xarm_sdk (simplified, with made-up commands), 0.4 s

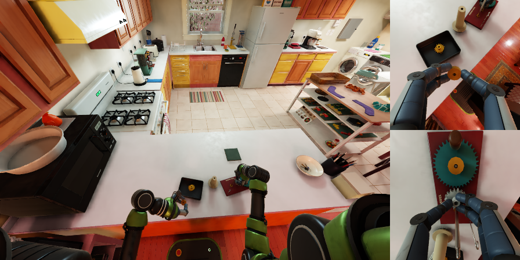R 460 -304 977, 0 0 -100, -96 -29 0, 3, tips 0 -11 145, 12 9 146, -12 8 147. L 322 51 1079, 36 -45 -82, -76 -65 2, 15, tips 0 18 145, 12 -14 145, -12 -15 145. Base. Camera 127 10 1808, 69 -5 -72, -6 -100 1
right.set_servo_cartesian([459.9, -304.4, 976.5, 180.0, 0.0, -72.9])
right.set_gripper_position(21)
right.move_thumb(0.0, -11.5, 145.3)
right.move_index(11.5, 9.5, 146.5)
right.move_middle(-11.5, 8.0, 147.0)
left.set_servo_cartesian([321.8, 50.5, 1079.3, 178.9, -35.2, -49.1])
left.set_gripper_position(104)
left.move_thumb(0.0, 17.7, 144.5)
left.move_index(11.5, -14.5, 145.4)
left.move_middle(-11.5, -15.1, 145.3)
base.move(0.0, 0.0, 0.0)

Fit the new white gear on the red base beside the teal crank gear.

right.set_servo_cartesian([457.9, -304.8, 971.7, 179.9, 0.0, -72.9])
right.set_gripper_position(0)
right.move_thumb(0.0, -5.1, 143.0)
right.move_index(11.5, 4.5, 144.5)
right.move_middle(-11.5, 2.9, 144.9)
left.set_servo_cartesian([321.7, 50.5, 1079.3, 178.9, -35.2, -49.1])
left.set_gripper_position(0)
left.move_thumb(0.0, 8.8, 141.7)
left.move_index(11.5, -5.5, 141.8)
left.move_middle(-11.5, -7.7, 142.9)
base.move(0.0, -0.1, 0.0)
